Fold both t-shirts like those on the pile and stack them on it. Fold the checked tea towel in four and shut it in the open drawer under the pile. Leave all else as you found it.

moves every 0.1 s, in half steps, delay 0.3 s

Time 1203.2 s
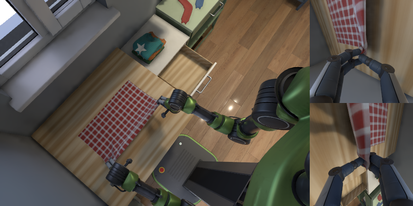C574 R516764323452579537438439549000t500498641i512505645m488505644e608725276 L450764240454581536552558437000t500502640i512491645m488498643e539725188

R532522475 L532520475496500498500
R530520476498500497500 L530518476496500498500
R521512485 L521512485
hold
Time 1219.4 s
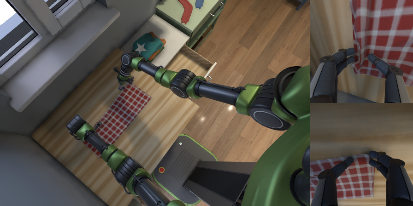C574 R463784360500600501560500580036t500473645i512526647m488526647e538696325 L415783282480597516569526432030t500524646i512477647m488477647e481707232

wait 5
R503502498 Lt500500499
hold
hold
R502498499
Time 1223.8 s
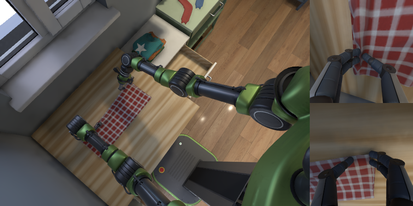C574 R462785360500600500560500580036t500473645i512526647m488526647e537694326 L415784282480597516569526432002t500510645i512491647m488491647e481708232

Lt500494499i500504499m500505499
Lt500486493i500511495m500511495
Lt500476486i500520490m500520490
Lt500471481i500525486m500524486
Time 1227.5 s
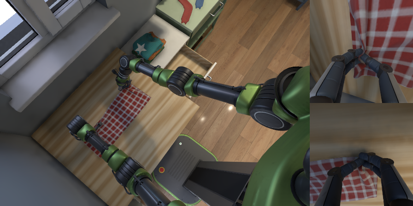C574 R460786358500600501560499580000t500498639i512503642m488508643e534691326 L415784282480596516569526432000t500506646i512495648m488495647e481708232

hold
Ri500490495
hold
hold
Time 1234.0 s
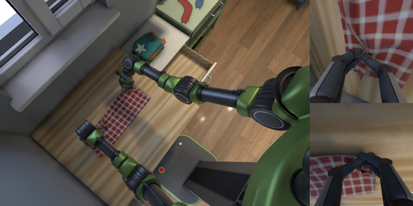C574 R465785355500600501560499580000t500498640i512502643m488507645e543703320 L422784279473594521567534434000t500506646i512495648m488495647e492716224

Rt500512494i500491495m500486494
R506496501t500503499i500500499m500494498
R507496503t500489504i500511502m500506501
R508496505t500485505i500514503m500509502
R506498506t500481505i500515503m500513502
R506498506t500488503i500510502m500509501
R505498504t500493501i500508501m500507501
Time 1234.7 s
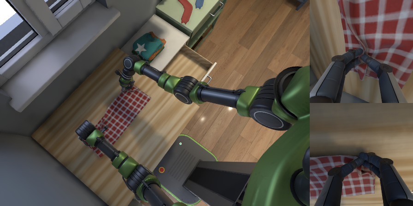C574 R465785356500600501560499580000t500496641i512504644m488508645e543703320 L422784279473594521567534434000t500506646i512495648m488495647e492716224

R507498503t500497500m500503500
R507498503t500496500i500505500m500504500
R508498505
R506498506t500495500i500505500m500505500
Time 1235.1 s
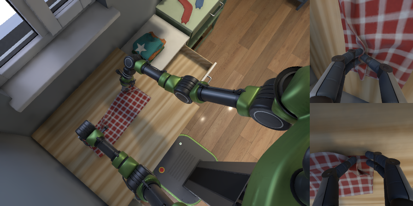C574 R466785357500600501560499580022t500479646i512518647m488519647e543703321 L422784279473594521567534434000t500506646i512495648m488495647e492716224

R506498506t500497500
R506498506t500495500i500505500m500505500
R508498505
Rt500498500
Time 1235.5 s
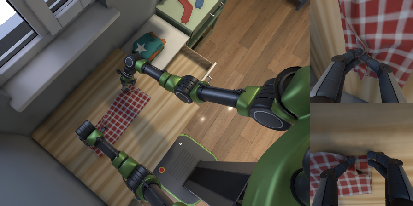C574 R467785358500600501560499580030t500475646i512523647m488523647e544703321 L422784279473594521567534434000t500506646i512495648m488495647e492716224

hold
hold
R502498499
hold
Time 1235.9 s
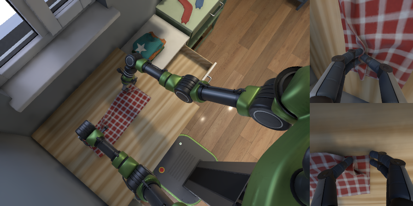C574 R468785359500600501560499580039t500471646i512528647m488527647e544703322 L422784279473594521567534434000t500506646i512495648m488495647e492716224

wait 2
R501494497 L498498501t500477485i500520489m500519489
R500492496 L495498503t500494494i500504496m500504496
R499486494 L492496505t500514499i500487499m500487499
R499482494 L492494505501500502500t500519500i500480500m500480500
R499476491 L491492508t500523501i500476500m500476500
R498472489 L493490507502500503500t500515501i500485500m500485500
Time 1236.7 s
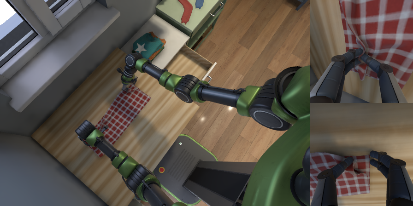C574 R468784359500600501560499580040t500471646i512528647m488528647e544703322 L421784279473594521567534434000t500506645i512495647m488495647e491716224

R495468489 L496490505502500503500t500511501i500494500m500494500
R493466488 L498484501503500505500t500507501
R493462485 L502474499507500507500t500505500
R493460485 L502462499508500509500t500502500
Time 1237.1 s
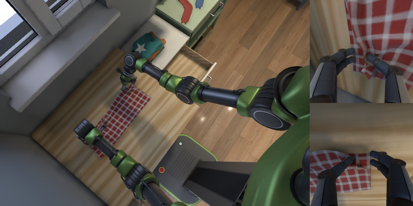C574 R467781358500600501560499580040t500471646i512528647m488528647e545704320 L420783281472594522567535434033t500525645i512475646m488474646e490715225

R493460485 L503454498510500512500t500497500
R494462487 L503452498510500512500
R495468489 L503454498510500512500
R496474490 L502458499507500512500t500498500
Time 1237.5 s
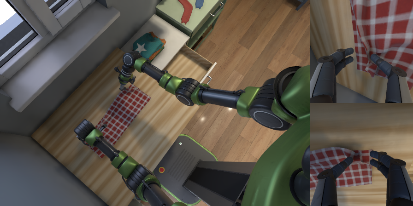C574 R466775356500600501560499580040t500471646i512528647m488528647e546706318 L419779281469592525565540436040t500531645i512474647m488474646e492717223

R499484494 L502470499505500508500
hold
R502496499
hold
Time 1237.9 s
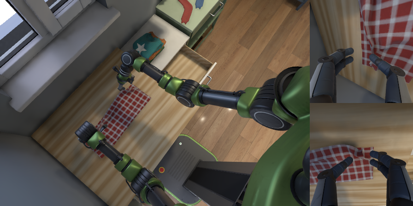C574 R464769354500600501560499580040t500471646i512528647m488528647e546706317 L419771281462588530562548438037t500528645i512474647m488474646e496719220

hold
R503500498500496500500t500502500i500499500m500499500 L502500496504494500500t500498500i500502500m500501500
R505502497500492500500t500509498i500494499m500494499 L502500496507486500500t500491497i500507498m500507498
R508504497501486502500t500504500i500496500m500496500 L503502493511478498500t500498500i500502500m500502500
R508504497501484502500t500507498i500494499m500494499 L503502493511474495500t500490497i500508498m500508498
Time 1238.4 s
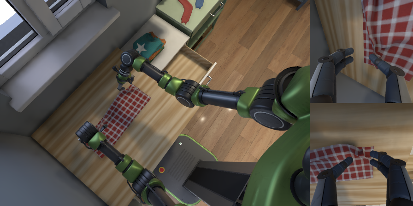C574 R464768354500600501560499580040t500471646i512528647m488528647e545706317 L419769281461587531561550439036t500527645i512474647m488474646e497720219

R508504497501482502500t500514495i500488497m500488497 L503502493511472491500t500502502i500499501m500500501
R508504497501482502500t500499500i500499500m500499500 L501502494510472489500t500496500i500503500m500503500
R510504496501480502500m500502501 L501502494509470487500t500505502i500497501m500497501
R510506496501480502500 L504504495509468485500m500498501
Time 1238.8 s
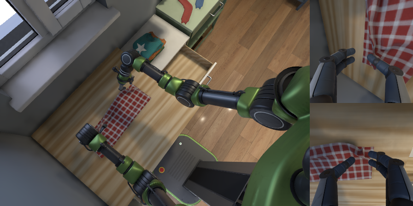C574 R465769353499600501555499584030t500477645i512524646m488524646e545706317 L420770280458585531568552448027t500522644i512478646m488477646e498720218

R510506496501480502500 L504502495508468483500
R510506496503480501500 L503502493507468481500
R510504496503480501500 L503502493508470483500
R510504496501480502500 L503504493510470482500
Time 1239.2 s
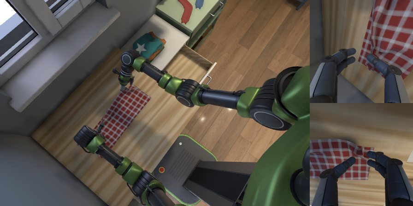C574 R466770353498600502544499590027t500477645i512522646m488522647e545706317 L420771279459587528580549465027t500522645i512478646m488478646e497720217

R510504496501480502500 L503502493508472483500
R510504496501482502500 L501502494508474483500
R508504497501484502500 L501502494505476485500
R507504496501486502500 L502502496505480485500
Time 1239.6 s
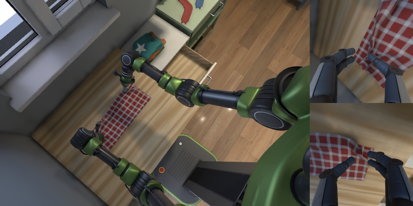C574 R467771353497600503533498594029t500476645i512522646m488523647e545706317 L420771278464590525590541483030t500524646i512477646m488477647e495719217

hold
L503498498501494494500
hold
L502498499
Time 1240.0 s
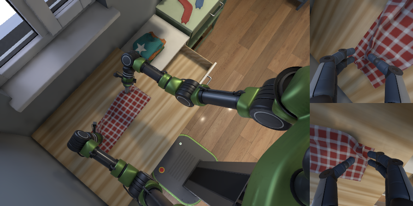C574 R468772352496600503524498597029t500476645i512523646m488523647e545706318 L420772278468592524594533497030t500524646i512477646m488477647e493719217

hold
Rt500496500i500505500m500505500
R502498499502498499500t500494500i500507500m500507500
R503498498502494499500
R503500498502492499500
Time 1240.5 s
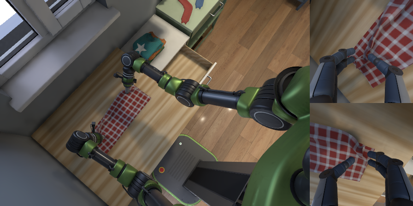C574 R469772352496600503522498598029t500476645i512523646m488523647e545706317 L420772277471593523595530501030t500524646i512477646m488477647e493718217

R503500498502492499500
R503500498502490499500
R505502497502490499500
R504502495503490501500
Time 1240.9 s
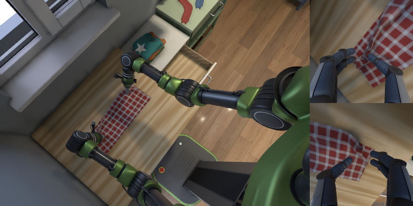C574 R469772352496600504519497598041t500470645i512529646m488529647e545705317 L420772277471593523595530501030t500524646i512477646m488477647e493718217

R504504495503490501500
R504504495502488499500
R503506498502488499500
R502506496502488499500
